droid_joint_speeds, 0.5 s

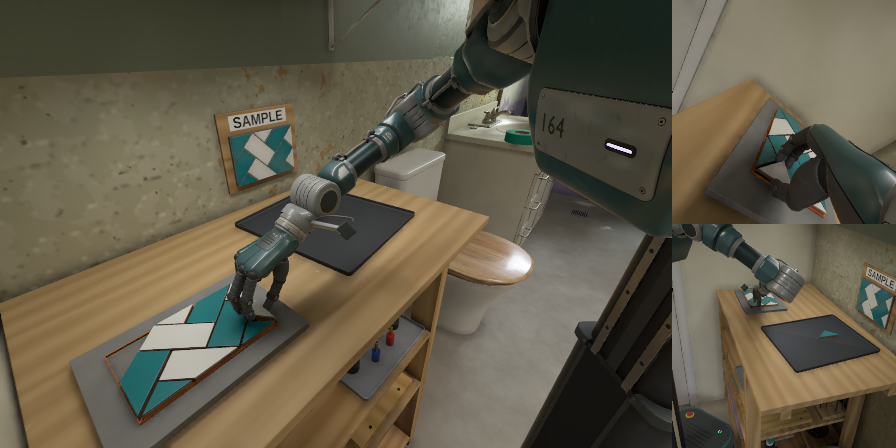R joints 18 62 -54 113 51 -20 -2, 443 -130 38, 21 19 -96, 64 72 29, 22, tips 16 28 124, 23 66 125, 5 65 125, -10 43 56, -22 42 50. Torso joints 812. Base. Camera 294 263 424, 3 -87 -49, -100 -2 -1

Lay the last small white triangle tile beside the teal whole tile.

[0.14, 0.06, -0.20, -0.07, 0.35, 0.20, -0.22, 0.93, 0.000, 0.000, 0.000, 0.000, 0.000, 0.000, 0.000, 0.000, 0.000, 0.000, 0.000, 0.000, 0.000, 0.000, 0.000, 0.000, 0.000, 0.000, 0.000]
